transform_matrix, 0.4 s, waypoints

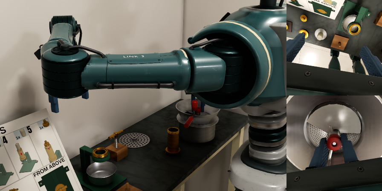R 341 -329 124, 0 0 -100, -83 -56 0, 27. L 485 238 323, 0 0 -100, 0 -100 0, 110. Base. Camera -181 873 680, 51 -78 -36, -84 -55 -1
right matrix: 0.555 -0.832 -0.002 0.341 -0.832 -0.555 -0.001 -0.329 -0.001 0.002 -1.000 0.124; gripper: 0.027
left matrix: 1.000 0.001 0.000 0.485 0.001 -1.000 0.000 0.238 0.000 0.000 -1.000 0.323; gripper: 0.110
base: 0.000 0.000 0.000

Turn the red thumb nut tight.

right matrix: 0.055 -0.998 -0.001 0.341 -0.998 -0.055 0.001 -0.329 -0.001 0.001 -1.000 0.121; gripper: 0.000
left matrix: 1.000 0.001 -0.001 0.486 0.001 -1.000 0.000 0.238 -0.001 0.000 -1.000 0.323
